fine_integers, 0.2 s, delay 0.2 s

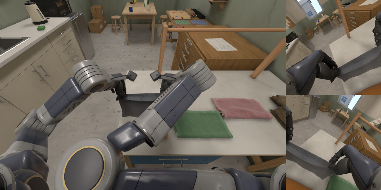R 470 -93 1034, 6 16 -99, 100 0 6, 0, tips 17 38 124, 22 51 126, 8 54 126, -13 47 121, -27 48 110. L 469 93 1034, 7 -15 -99, -100 -1 -7, 0, tips 17 -38 124, 22 -53 126, 3 -52 125, -12 -47 121, -28 -49 109. Base. Head 0 48. Camera 112 1 1416, 67 0 -74, 0 -100 0
46969,-9321,103407,-21605,-21752,-2379,22,1682,3757,12442,2179,5127,12596,798,5431,12600,-1285,4661,12149,-2709,4849,10960,46902,9274,103381,21802,-21610,2404,0,1658,-3826,12431,2167,-5313,12640,334,-5244,12472,-1218,-4733,12134,-2784,-4857,10891,0,0,0,1,8375

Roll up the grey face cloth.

46169,-9319,104065,-21614,-21743,-2382,0,2167,8057,9831,1801,2544,11253,491,4104,11908,-1285,4655,12150,-2702,4846,10960,46097,9280,104119,21775,-21627,2351,0,2108,-8024,9948,1819,-2551,11220,482,-4203,11926,-1218,-4725,12133,-2779,-4942,10890,-7,-4,-1,12,8382
